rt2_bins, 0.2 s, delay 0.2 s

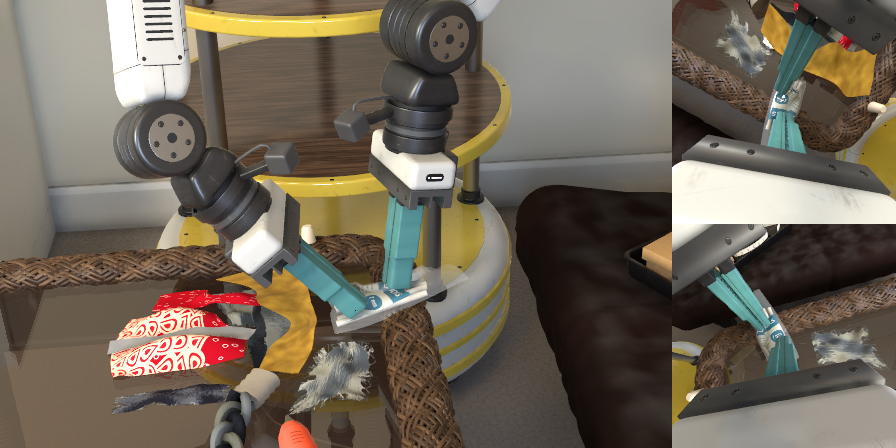R 660 7 27, 2 67 -74, 100 -4 0, 0. L 630 59 38, 13 -14 -98, -95 -30 -9, 2. Camera 1622 -21 681, -86 2 -50, 4 100 -4

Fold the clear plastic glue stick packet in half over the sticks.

0 128 128 128 128 128 128 255 128 128 128 128 128 128 205
